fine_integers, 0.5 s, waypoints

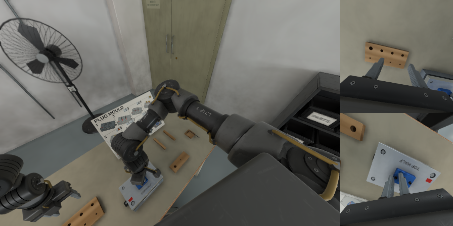R 352 -6 104, 0 0 -100, -85 53 0, 14. L 380 300 147, 0 0 -100, 34 -94 0, 65. Base. Camera 124 -37 732, 65 -33 -69, -45 -89 0
35185,-599,10355,15156,-27506,19,1372,37956,29966,14745,-30928,-5403,-14,6531,0,0,0

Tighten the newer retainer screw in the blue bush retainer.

35199,-640,10351,28143,-13957,26,1372,37953,29999,14746,-30937,-5404,-34,6531,-1,0,0
